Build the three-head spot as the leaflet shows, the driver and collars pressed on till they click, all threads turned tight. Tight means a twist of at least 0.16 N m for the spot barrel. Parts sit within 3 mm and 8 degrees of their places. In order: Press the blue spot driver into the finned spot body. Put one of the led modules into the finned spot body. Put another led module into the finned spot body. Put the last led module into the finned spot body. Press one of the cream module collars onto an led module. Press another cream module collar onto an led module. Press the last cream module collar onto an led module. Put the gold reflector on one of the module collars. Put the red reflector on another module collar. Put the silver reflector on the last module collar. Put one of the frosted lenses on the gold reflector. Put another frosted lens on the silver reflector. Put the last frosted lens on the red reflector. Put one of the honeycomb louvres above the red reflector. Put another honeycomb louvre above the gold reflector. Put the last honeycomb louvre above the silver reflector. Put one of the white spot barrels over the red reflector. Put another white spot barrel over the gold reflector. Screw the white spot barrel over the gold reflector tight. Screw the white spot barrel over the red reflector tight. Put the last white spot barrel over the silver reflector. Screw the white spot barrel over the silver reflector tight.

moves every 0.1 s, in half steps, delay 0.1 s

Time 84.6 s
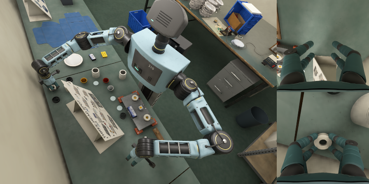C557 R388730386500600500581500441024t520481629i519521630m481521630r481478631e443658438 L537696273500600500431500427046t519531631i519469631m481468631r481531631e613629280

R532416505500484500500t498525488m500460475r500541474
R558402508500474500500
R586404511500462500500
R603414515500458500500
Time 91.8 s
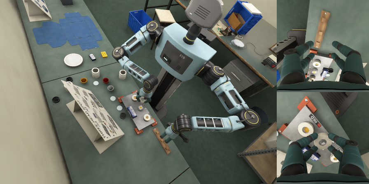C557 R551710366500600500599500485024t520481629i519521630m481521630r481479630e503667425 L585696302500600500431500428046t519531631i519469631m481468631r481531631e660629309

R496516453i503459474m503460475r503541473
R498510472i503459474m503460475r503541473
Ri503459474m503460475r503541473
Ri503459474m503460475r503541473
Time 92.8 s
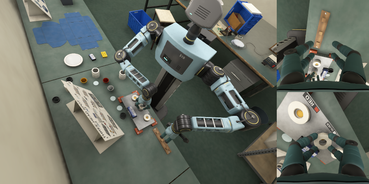C557 R550714356500600500599500485024t520481629i519521630m481521630r481479630e507666420 L585696302500600500431500428046t519531631i519469631m481468631r481531631e660629309

R499528501i503459474m504460475r503542473
R499520501i503459474m504460475r503542473
R500510503i504459474m504460475r503542473
Ri504459474m504460475r503541473
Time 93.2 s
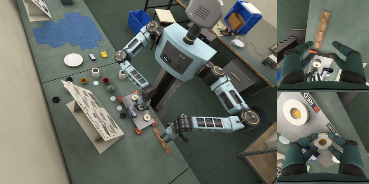C557 R549718356500600500599500485024t520481629i519521630m481521630r481479630e508667420 L585696302500600500431500427046t519531631i519469631m481468631r481531631e660629309

Ri504459474m504460475r504541473
Rt498524490i504459474m504460475r504542473
Ri504459474m504460475r504542473
R500502503t498528487i503455468m503456469r503545467
R500508503t498530484i503453464m503454465r503548463
R500516503t497531484i503452463m503453464r503548462
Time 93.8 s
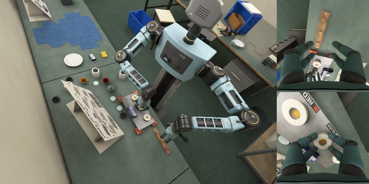C557 R549719357500600500599500485024t520481630i519520630m481520630r481479630e507667421 L585696302500600500431500428046t519531631i519469631m481468631r481531631e660629309

R500524503i503452463m503454465r503548462
R500530503i503453463m503454465r503548462
R500530503t499533481i500453464r500548464
hold
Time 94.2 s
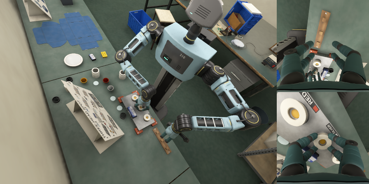C557 R550719357500600499599500485023t520480630i519520630m481520629r481479630e508668421 L585696303500600500431500428046t519531631i519469631m481468631r481531631e660629309

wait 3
R497518503
R497508503
R497500503
R497496503
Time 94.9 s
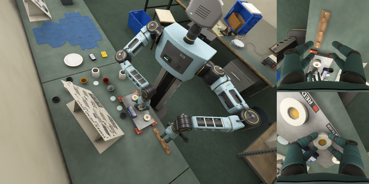C557 R550719356500600499599500486022t521481629i519520630m481519629r481479630e508668421 L585696303500600500431500428046t519531631i519469631m481468631r481531631e660629309

R499494504
hold
hold
hold
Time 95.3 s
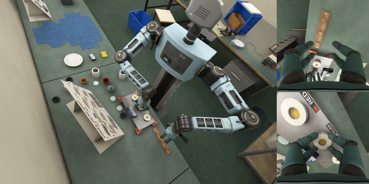C557 R550719356500600500599500486022t521481629i519520630m481519629r481479630e508668421 L585696302500600500431500427046t519531631i519469631m481468631r481531631e660629309

Rt498517493i500472487m500473487r500529487
Rt500499500i500501500m500499500r500501500
Rt500498500i500502500m500502500r500498500
Rt500496500i500503500m500503500r500496500
R500498503t499492501i500506500m500507500r500493500
Rt499489501i500508500m500509500r500492500
